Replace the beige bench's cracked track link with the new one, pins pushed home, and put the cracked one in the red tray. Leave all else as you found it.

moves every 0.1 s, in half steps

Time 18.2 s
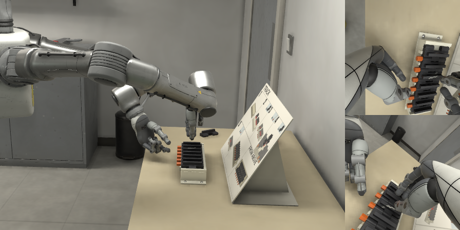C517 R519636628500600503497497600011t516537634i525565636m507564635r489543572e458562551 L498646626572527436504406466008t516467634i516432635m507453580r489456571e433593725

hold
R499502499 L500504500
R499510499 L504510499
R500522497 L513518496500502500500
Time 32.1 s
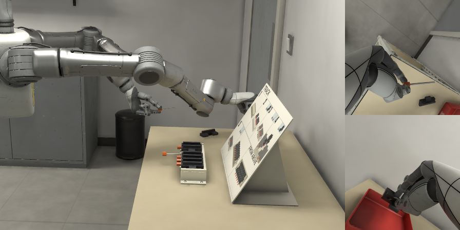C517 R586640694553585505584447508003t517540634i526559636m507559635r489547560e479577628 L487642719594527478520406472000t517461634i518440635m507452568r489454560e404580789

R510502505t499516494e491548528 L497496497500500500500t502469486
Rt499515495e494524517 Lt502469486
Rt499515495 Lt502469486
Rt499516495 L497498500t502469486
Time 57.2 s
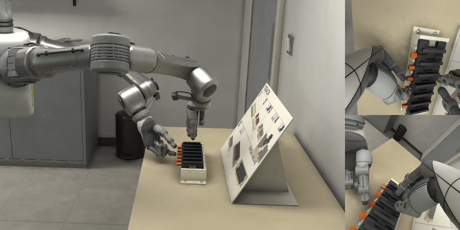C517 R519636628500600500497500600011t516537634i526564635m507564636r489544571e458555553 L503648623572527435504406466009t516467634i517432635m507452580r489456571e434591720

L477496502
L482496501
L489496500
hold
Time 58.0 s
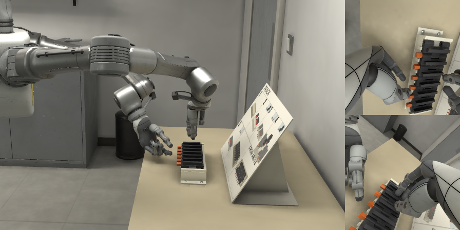C517 R519636628500600500497500600011t516537634i526564635m507564636r489544571e458557552 L499648623572527435504406466009t516467634i517432635m507452580r489456571e434590721

R496498501e499544487
Re499550487
Re500556489
Re499556490
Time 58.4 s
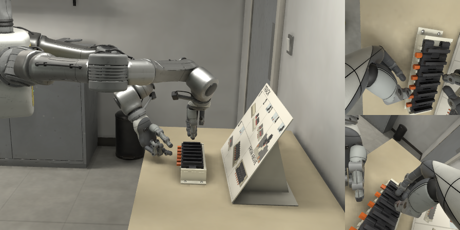C517 R519636628500600500497500600011t516537634i526564635m507564636r489544571e457566549 L500648623572527435504406466009t516467634i517432635m507452580r489456571e434590721

Re499556493
Re503560497
Re501566499 Le499504499
Re500572503
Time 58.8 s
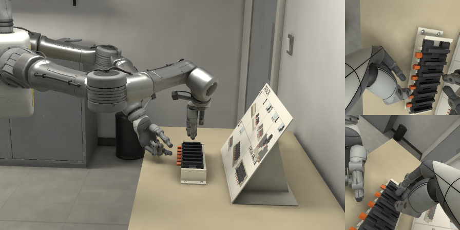C517 R519636628500600500497500600011t516537634i526564635m507564636r489544571e457578547 L500648623572527435504406466009t516467634i517432635m507452580r489456571e434590721

Re500574506
R497500500500500500500e504572513
R497498503e502580517
Re501584524
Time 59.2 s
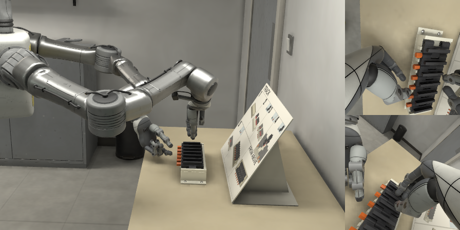C517 R519636628500600501497499600011t516537634i526564635m507564636r489544571e456594548 L500648623572527435504406466008t516467634i517432635m507452580r489456571e434590721

R496498501500500500500t500498500i500502500m500503500e501578527 L496498501t499503500i499497500
R493494496503502500500t499494500i500506500m500506500e495546513 L491494503t499506500i499493500
R490490490506506497500t499491500i500509500m500509500 L484488507t498509500i499490500
R485480478513512496500t498489500i500511500m500510500 L476474512t498511500i500489500
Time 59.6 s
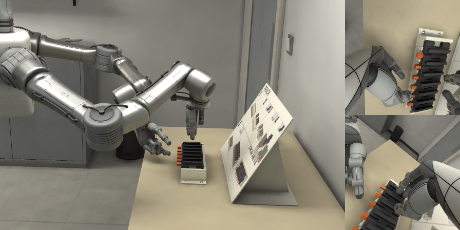C517 R518635626501600505500495600025t515530634i526571635m507571636r489544571e454604549 L498646624572527435504406466020t515474634i516424635m507452580r489456571e434589722

R478474468519518496500t498489500i500511500m500511500 L467464517t498511500i500489500
R476466460523522495500t498489500i500511500m500511500 L461454523t498511500i500489500
R473464454526524492500t498489500i500511500m500511500 L458444531
R470464454527526494500t499491500i500509500m500509500 L455436537
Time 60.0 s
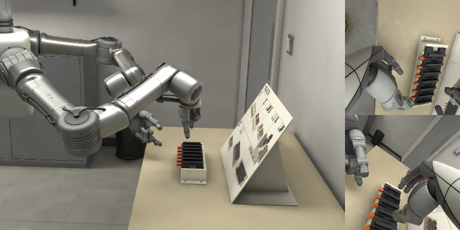C517 R514628618507597522516478596052t513517634i526585635m507585636r489544571e441603536 L489636629572526435504406466038t513486634i516412635m507452580r489456571e434583729

R470464454527526494500 L453434541
R472466455528526495500 L456436541
R473468457528526495500 L462444536
R474470461526522495500 L474460525
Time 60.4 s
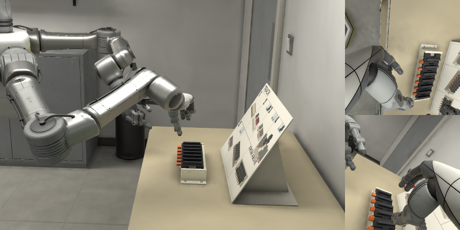C517 R509620608517591539533458584059t512513634i526589635m507589636r489544571e423605525 L481624637572526435504406466038t512487634i516412635m507452580r489456571e433575740

R477474467520518495500 L484474515
R484482477514514498500 L491488508
R491490487508508500500
R496494496 L499498501
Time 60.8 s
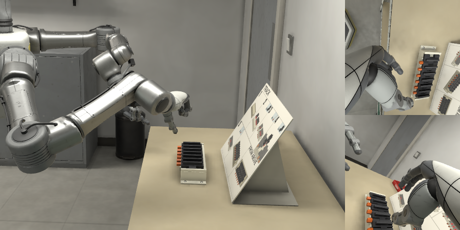C517 R507617604523586545539450577059t512513634i526589635m507589636r489544571e413609522 L480622639572527435504406466038t512487634i516412635m507452580r489456571e432573742

hold
hold
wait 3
R496498501
hold
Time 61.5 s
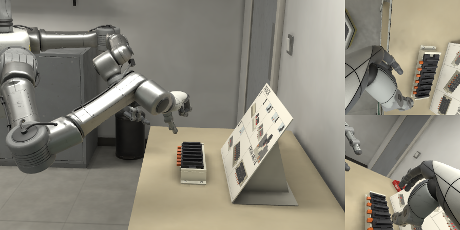C517 R507617604522586545539450577059t512513634i526589635m507589636r489544571e413609522 L480622638572527435504406466038t512487634i516412635m507452580r489456571e432573742

R496498501501502499500
hold
hold
hold
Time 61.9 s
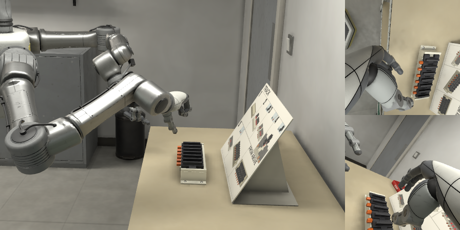C517 R506617604523586545539449576059t512513634i526589635m507589636r489544571e413610522 L480622638572527435504406466038t512487634i516412635m507452580r489456571e432573742

hold
hold
hold
hold
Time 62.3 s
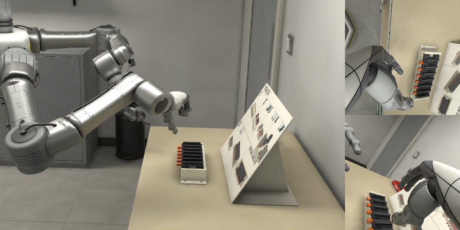C517 R506617604523586545539449576059t512513634i526589635m507589636r489544571e413610522 L480622638572527435504406466038t512487634i516412635m507452580r489456571e432573742

done
